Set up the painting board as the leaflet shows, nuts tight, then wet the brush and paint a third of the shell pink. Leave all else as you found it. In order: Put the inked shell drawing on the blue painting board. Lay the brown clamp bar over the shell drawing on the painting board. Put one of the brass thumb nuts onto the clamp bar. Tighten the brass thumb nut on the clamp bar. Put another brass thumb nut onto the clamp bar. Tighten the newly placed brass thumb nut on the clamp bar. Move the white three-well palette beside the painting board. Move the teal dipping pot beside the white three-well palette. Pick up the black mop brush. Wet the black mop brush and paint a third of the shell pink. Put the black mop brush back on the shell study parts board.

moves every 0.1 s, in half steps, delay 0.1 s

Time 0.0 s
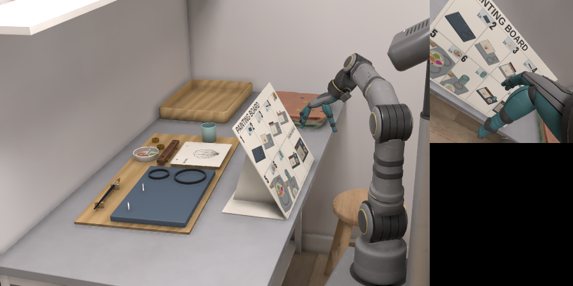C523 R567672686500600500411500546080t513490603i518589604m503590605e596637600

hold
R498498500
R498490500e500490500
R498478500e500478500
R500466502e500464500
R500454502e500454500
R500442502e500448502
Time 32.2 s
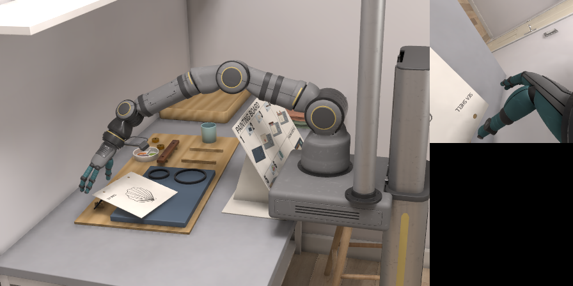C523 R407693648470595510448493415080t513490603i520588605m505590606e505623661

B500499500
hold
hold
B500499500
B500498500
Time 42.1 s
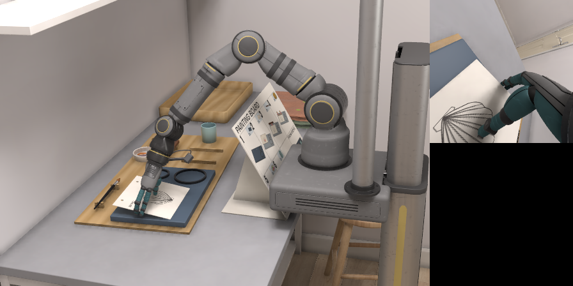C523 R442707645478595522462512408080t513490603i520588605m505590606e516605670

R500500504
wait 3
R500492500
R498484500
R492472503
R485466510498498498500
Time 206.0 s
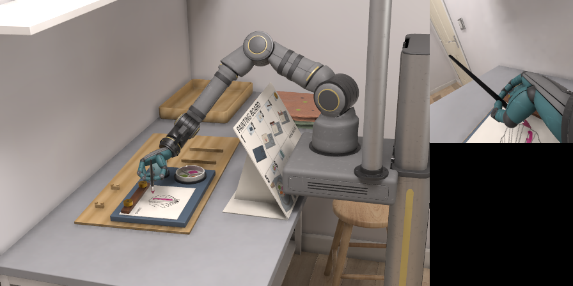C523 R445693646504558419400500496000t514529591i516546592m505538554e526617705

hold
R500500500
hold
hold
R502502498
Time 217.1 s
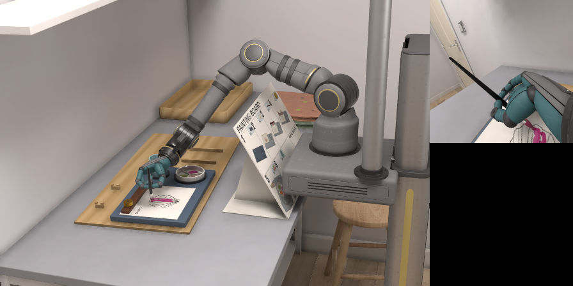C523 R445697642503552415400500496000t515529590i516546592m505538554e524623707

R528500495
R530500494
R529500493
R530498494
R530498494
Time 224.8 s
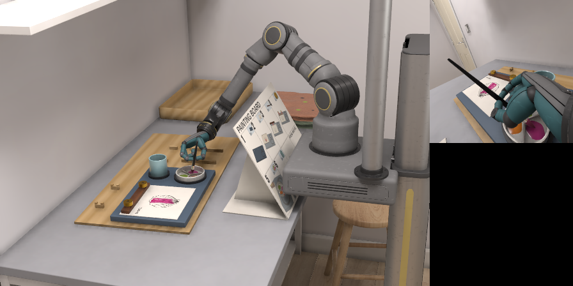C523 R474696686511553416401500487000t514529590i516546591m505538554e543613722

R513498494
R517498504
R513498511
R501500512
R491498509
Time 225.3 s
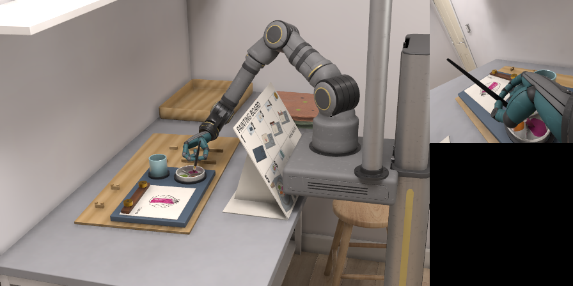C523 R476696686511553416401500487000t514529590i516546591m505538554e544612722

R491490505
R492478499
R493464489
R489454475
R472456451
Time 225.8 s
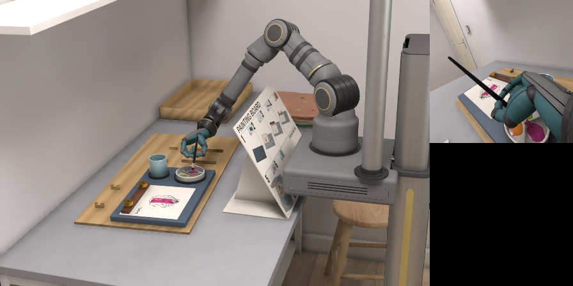C523 R474691685511553416401500487000t514529590i516546591m505538554e544609721

R457468425
R440480398
R428492386498500500500
R423496378
R423502378e441526459
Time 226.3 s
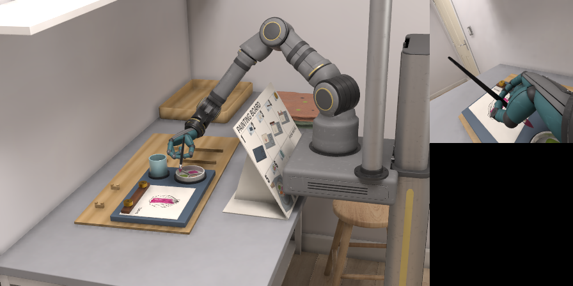C523 R462687666512553416401500486000t514529590i516546591m505538554e537609715

R430508385
R437516395
R445524410
R453528425
R463526444
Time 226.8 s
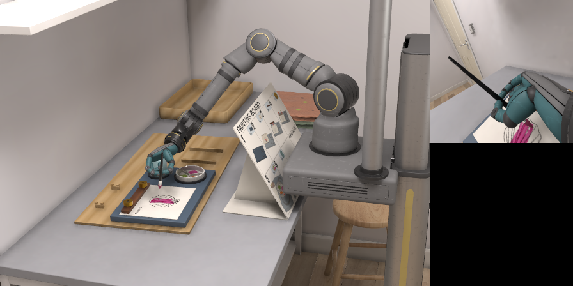C523 R450691646512552416401500486000t514529590i516546591m505538554e526617707

R475520461
R485512478
hold
hold
hold
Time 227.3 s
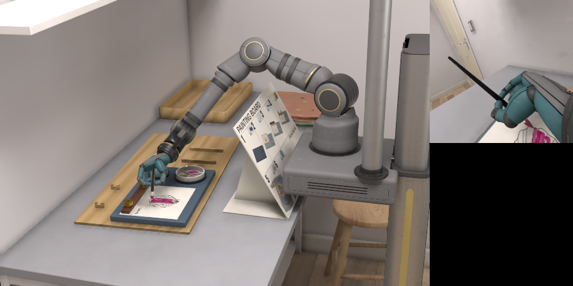C523 R446693640511553416401500487000t514529590i516546591m505538554e523620704

hold
R502504500
R502508498
R501514494
R501518494
R505518493
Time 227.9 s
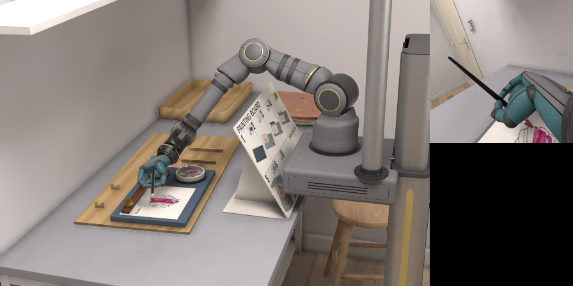C523 R446695640511553416401500487000t514529590i516546591m505538554e523621704

R512514497
R518508496
R524504495
R528500495
R530498494
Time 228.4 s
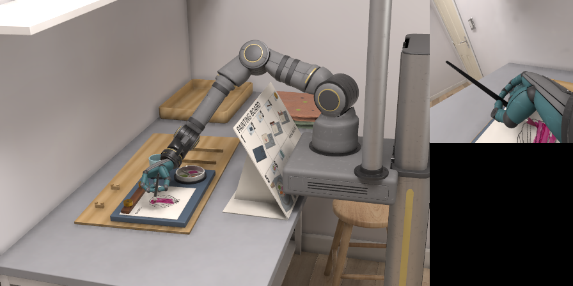C523 R450697638511553416401500487000t514529590i516546591m505538554e523623706

R530498494
R530498494
R529498493
R530500494
R531500492
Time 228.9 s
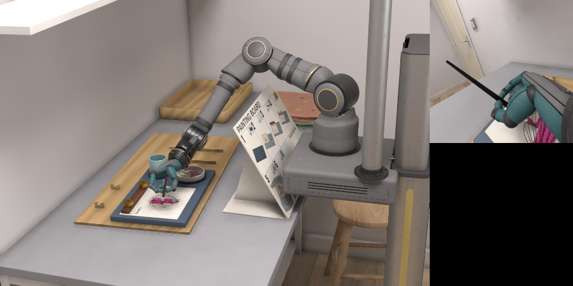C523 R456697637511553416401500487000t514529590i516546591m505538554e526621710

R530498494
R526492495
R518480498
R506464499
R491448505502500500500
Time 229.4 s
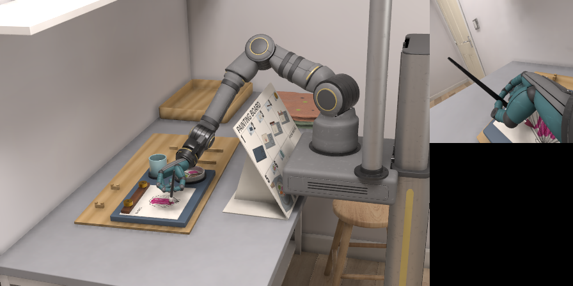C523 R460696636511553416401500487000t514529590i516546591m505538554e528620712

R466440516506502501500
R441438527510506503500
R418442542517510504500
R405448549523512503500
R411458547523512503500
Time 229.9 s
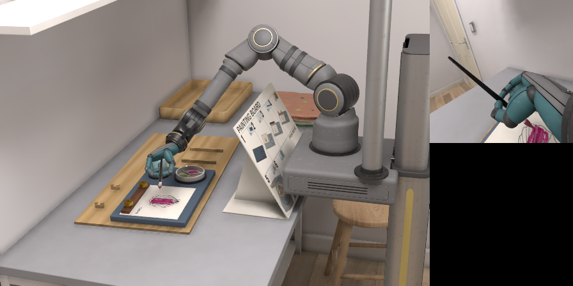C523 R449684641507559420400499491000t514529590i516546591m505538554e529610704

R428468539519510504500
R455478525512508503500
hold
hold
R498498502
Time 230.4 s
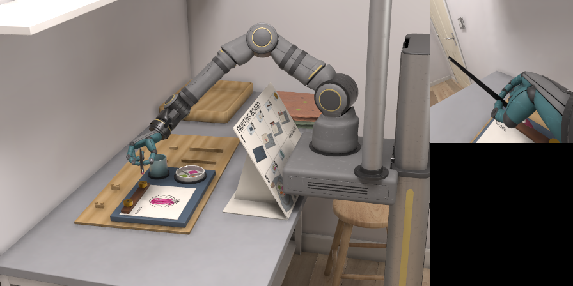C523 R439680647503566425400499495000t514529590i516546591m505538554e528608699

hold
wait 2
R498500502t501504498i500497499
R485508510504506504500
R451526530517516510500e482518484
R407556561536532516500e464538470
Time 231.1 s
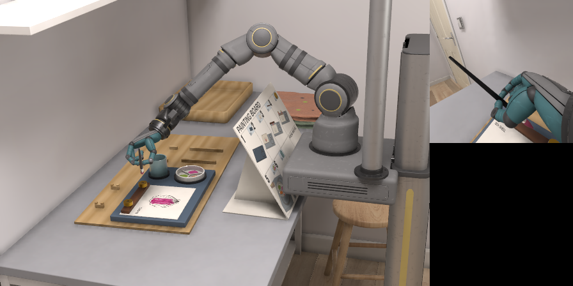C523 R438681647502567426400498496000t515529590i515547592m505538554e527608699

R372586594559546519500e450560452
R361604619581554519500e442578436
R378606629594556513500e443588426
R407588618595550507500e450588421
R440564592583540500500e464578430
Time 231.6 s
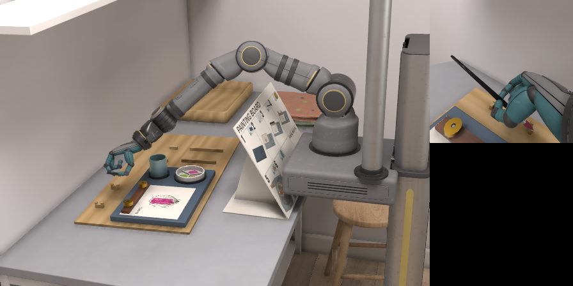C523 R416697665477588459403484520000t515529590i515547592m505538554e518620689

R467540558562528497500
R483518530538516498500
R493506513
hold
hold
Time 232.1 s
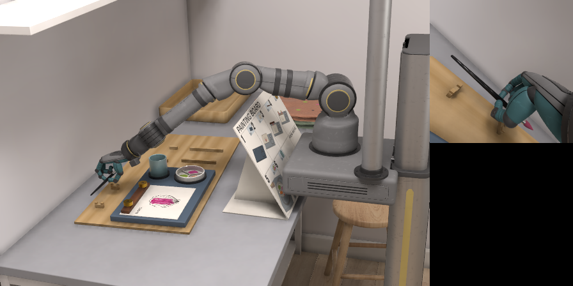C523 R408707679474597502408474530000t515529590i515547592m505538554e514631680

hold
R500506502
R500514502500498502500
R502526502502496502500
R502534502502492502500
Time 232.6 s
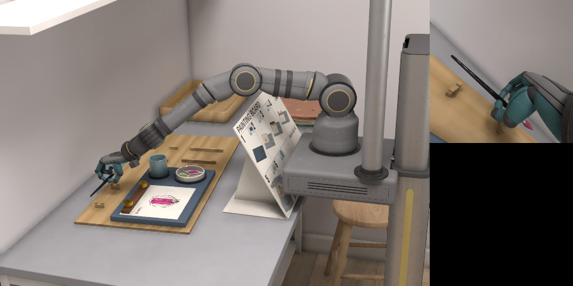C523 R408708679473596503408474529000t515529590i515547592m505538554e513632679

R502534502502492502500
R502528502502494502500
R502518500
Rt500503499i501496498
hold
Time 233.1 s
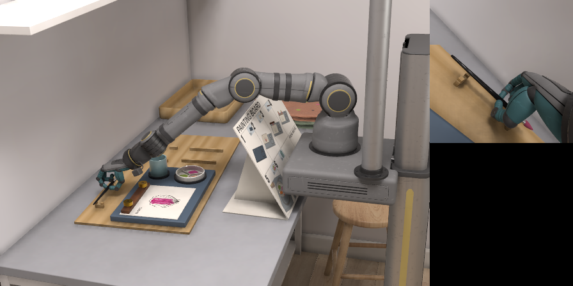C523 R408714679472596503407472525000t515529590i515547592m505538554e513635678

R500500502
hold
hold
R500500502500502500500
R500504502500504500500
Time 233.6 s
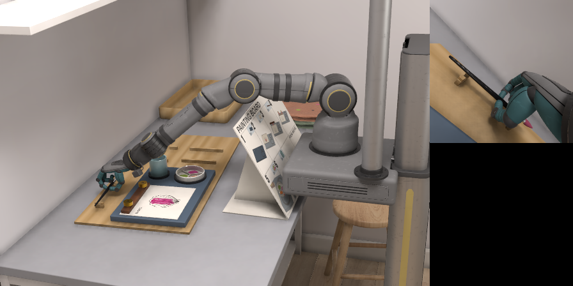C523 R408714679472596504407472525000t515529590i516547592m505538554e513635678

R500508500
R500512500500506500500
R500512500
R500510502
hold
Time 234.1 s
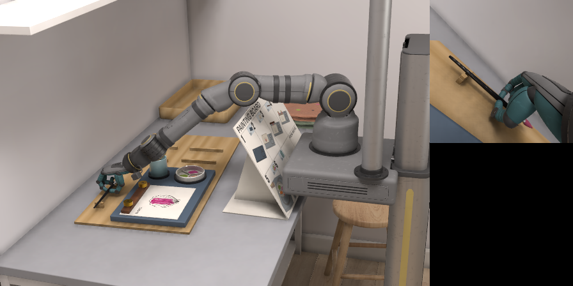C523 R408716679473596504408472528000t515529590i516547592m505538554e512637677

hold
hold
hold
Rt500502500i500498499
Rt499500500i500499500
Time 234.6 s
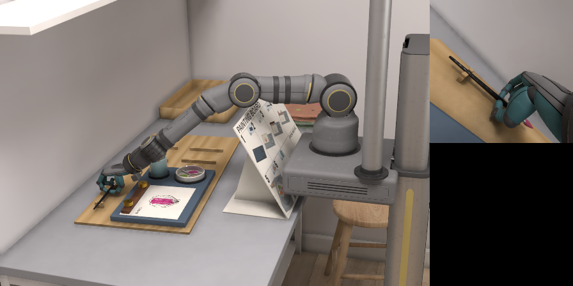C523 R408717679472596505408472528000t515529590i516547592m505538554e512638677

Rt500499500i500501500
Rt500498500i500502500
Rt501498499i500503499
Rt500497500i500503500
Rt500492500i499509499m500499503
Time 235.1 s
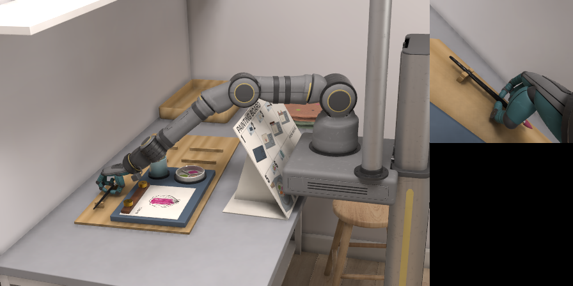C523 R408716679472596505408472528005t515526590i516550592m505538554e512638677

Rt500494501m500499505
Rm500499506
Rm500500505
R502494500
R502484500m500500502
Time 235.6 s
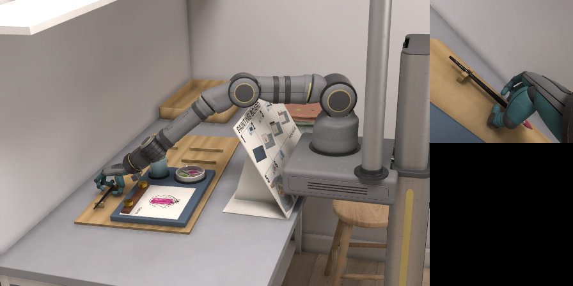C523 R408716679472596505408472528014t515521591i515558591m505537561e512638677

R502470502
R500454502
R500448502
R500452502
R502466502
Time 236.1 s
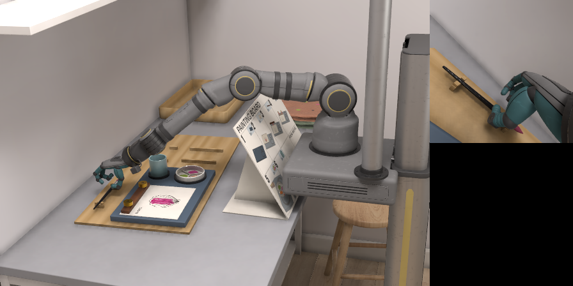C523 R408709679472596505408472528014t515521591i515558591m505536562e513632678

hold
hold
hold
hold
R504484500t499497500i499503500
R508466499t499492501i499509500
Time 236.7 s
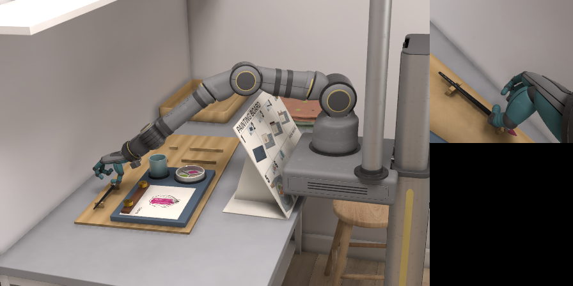C523 R408707679472596505408472528014t515521591i515558591m505536562e514630678

R518438496t498488502i498514503
R530418494t499485507i499516509
R549408490t499485511i499517513
R571408486t500482510i500514509
R592416479t502485505i501509503
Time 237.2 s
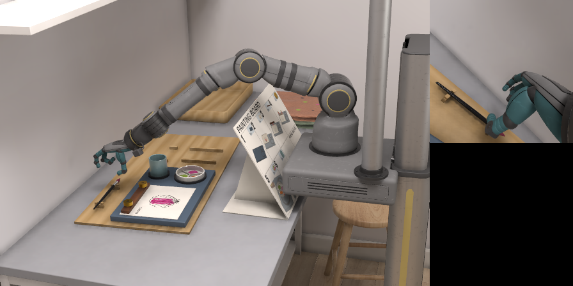C523 R413693678472596505408472528044t513502600i512581603m505536562e519614678

R608422475t500491501i501506500
R618428472
R621432472
R620436474
R612440477
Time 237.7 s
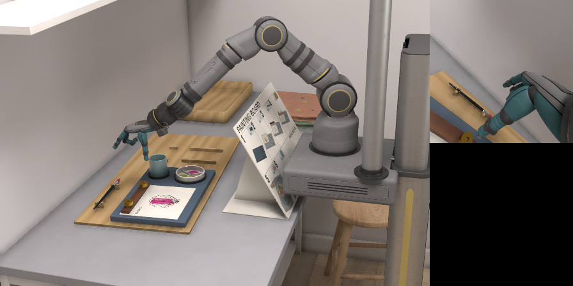C523 R434678672472596505408471528060t513490603i513589604m505536562e537593676

R592450481
R569464486
R541480491
hold
hold
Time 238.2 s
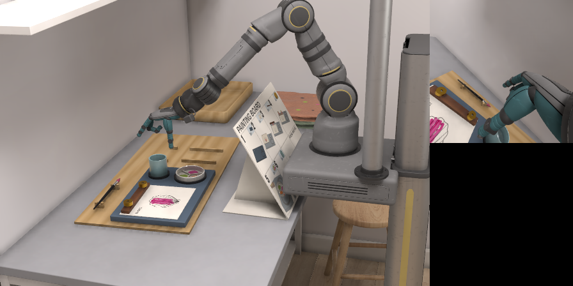C523 R449669669472596505408472528060t513490603i513589604m505536562e549585675

hold
hold
hold
hold
hold
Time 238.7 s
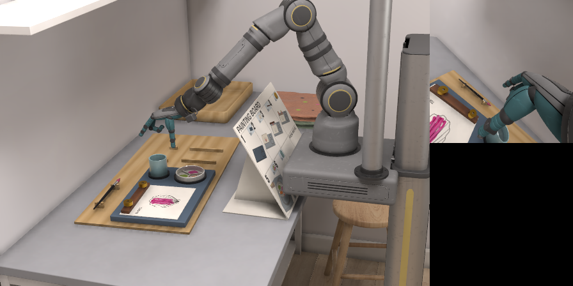C523 R450669669472596505408472528060t513490603i513589604m505536562e549585675

hold
hold
hold
hold
R500498502
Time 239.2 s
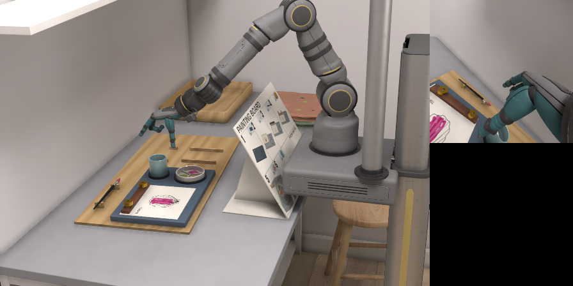C523 R449670669472596505408472528060t513490603i513589604m505536562e549585675

hold
hold
hold
hold
hold
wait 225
done
